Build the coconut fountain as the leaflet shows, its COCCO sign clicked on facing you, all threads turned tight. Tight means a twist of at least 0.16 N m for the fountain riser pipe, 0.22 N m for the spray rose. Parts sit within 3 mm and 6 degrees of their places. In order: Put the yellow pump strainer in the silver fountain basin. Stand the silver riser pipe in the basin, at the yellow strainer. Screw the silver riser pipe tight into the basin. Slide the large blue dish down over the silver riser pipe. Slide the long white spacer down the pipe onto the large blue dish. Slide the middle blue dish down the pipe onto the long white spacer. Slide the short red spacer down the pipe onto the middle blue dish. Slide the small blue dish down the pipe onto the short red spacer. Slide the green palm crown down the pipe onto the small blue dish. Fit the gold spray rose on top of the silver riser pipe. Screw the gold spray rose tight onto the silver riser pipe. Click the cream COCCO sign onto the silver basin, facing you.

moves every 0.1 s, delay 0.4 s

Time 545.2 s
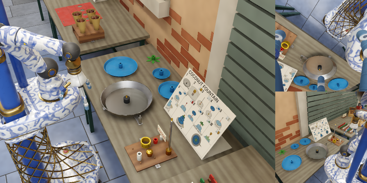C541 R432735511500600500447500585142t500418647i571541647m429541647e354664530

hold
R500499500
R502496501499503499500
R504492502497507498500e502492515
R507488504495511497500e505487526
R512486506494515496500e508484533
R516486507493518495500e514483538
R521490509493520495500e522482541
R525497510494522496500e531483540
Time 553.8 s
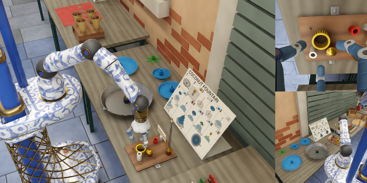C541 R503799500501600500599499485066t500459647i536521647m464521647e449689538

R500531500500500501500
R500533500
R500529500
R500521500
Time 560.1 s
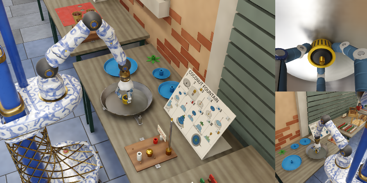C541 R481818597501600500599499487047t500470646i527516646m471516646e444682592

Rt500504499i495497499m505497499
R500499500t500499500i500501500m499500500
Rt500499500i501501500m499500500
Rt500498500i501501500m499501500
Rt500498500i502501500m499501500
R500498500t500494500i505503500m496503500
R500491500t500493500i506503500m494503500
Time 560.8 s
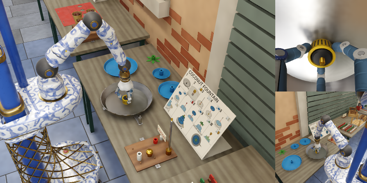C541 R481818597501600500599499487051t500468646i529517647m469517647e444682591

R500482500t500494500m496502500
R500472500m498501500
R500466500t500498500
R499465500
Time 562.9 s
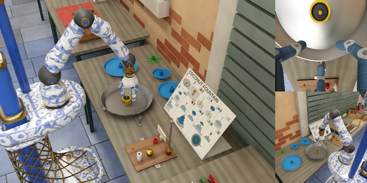C541 R493795570501600500598499482066t500459646i536521647m464520647e440669567

B495462484
B496469488
B497478492
B499488496
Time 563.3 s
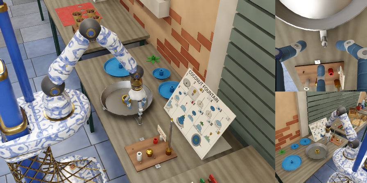C541 R501795544501600500597499476066t500459646i536521647m464520647e449669544

hold
hold
hold
hold
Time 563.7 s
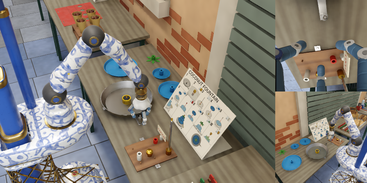C541 R505795534501600500597499474066t500459646i536521647m464520647e453669532

R501496497500497500500t500502500i497498500m503499500
R502492494500493500500t500508500i493496500m508496500
R503488490500488500500t500511500i489494500m511494500
R505485488500484500500t500511500i489494500m511494500
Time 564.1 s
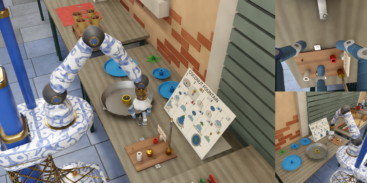C541 R504795534501600500597499475066t500459646i536521647m464520647e453669532

R506483487500482500500t500511500i489494500m511494500
R506482486500481500500t500501500i498499499m502499499
R507482487500481500500t500506499i492495497m508495497
R507482486499481500500t500504500i497498500m503498500
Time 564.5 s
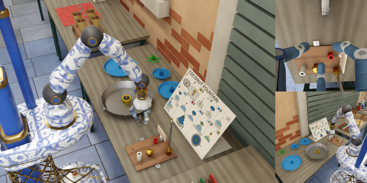C541 R506790530501600500600499494041t500471646i525514647m475514647e451667528

R507483487499481500500
R508483487500481500500t500499500i501501501m499501501
R508482487500481500500t500506498i492495497m508495497
R509481486499481500500t500502500i499500500m501500500
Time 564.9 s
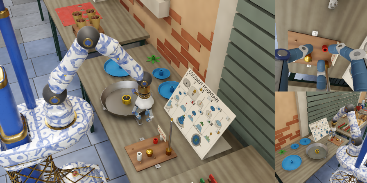C541 R509782524502600500597498523027t500477646i519511646m482511646e448664523

R510480486499481500500t500504499i495497498m505497498
R511480486500481501500t500498501i503502501m497502501
R512480486500481501500t500499501i503501501
R513481486499481500500
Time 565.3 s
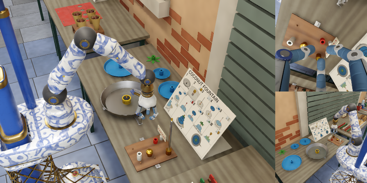C541 R513774518502600501586498550020t500480646i515509645m485509645e447663518

R513481487499481500500m498501501
R513481488500481500500
R514482488500481500500
R514483489499481500500
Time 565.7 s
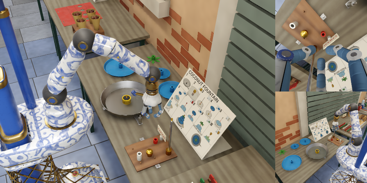C541 R518765512501600501568499573024t500479646i518510646m483510646e446663515

R513484490499481500500
R513485490500481500500
R513486490500481500500
R513487490499481500500
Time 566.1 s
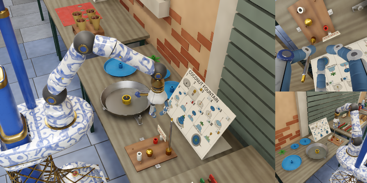C541 R524757507501600500544499590025t500479647i518510646m482511646e448664511

R514486489499481500500
R517485488500482500500
R518486487500483500500
R518487488499485500500
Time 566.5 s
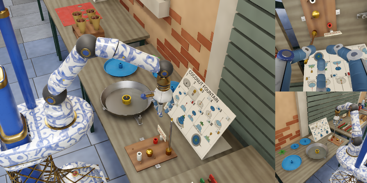C541 R530751503500600500517500599025t500479647i518510646m482511646e451666508

R514491491499489500500
R509496495500493500500
R504499498
hold
